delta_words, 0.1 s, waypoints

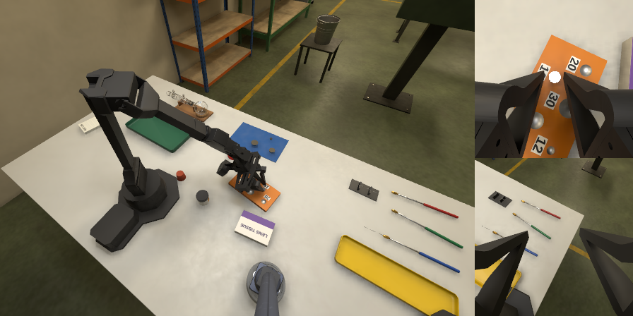R 672 438 94, 10 69 72, 99 -13 -2, 66. L 86 632 359, 52 84 -17, -31 0 -95, 25. Camera 661, 0 79 61, 100 0 0

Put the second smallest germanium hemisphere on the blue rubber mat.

R right 0 L right 2 down 5 near 2 tipaway 0
